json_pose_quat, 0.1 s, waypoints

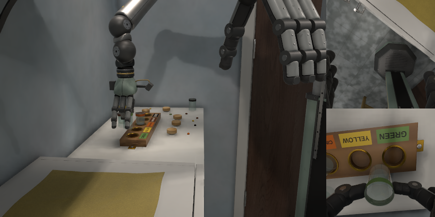R 426 -424 78, 0 0 -100, 55 83 0, 29, tips 0 -26 128, 23 85 142, 0 21 130, -23 80 144. L 433 220 321, 0 0 -100, 0 -100 0, 126, tips 0 76 145, 23 -74 147, 0 -74 147, -23 -74 147. Base. Camera 711 522 360, -40 -88 -25, -91 41 -2
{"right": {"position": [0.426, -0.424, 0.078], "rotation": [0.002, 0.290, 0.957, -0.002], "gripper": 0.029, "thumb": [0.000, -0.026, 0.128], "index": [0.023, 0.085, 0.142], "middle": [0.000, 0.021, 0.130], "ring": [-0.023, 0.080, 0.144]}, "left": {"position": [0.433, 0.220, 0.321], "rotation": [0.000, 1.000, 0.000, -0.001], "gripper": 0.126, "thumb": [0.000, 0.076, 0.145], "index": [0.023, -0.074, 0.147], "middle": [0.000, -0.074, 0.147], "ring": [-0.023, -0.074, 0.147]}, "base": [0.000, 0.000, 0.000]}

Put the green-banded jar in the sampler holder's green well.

{"right": {"position": [0.420, -0.405, 0.076], "rotation": [-0.001, 0.315, 0.949, 0.000], "gripper": 0.014, "thumb": [0.000, -0.019, 0.125], "index": [0.023, 0.084, 0.143], "middle": [0.000, 0.010, 0.125], "ring": [-0.023, 0.078, 0.145]}, "left": {"position": [0.432, 0.219, 0.321], "rotation": [0.000, 1.000, 0.000, 0.000]}, "base": [-0.001, 0.000, 0.000]}
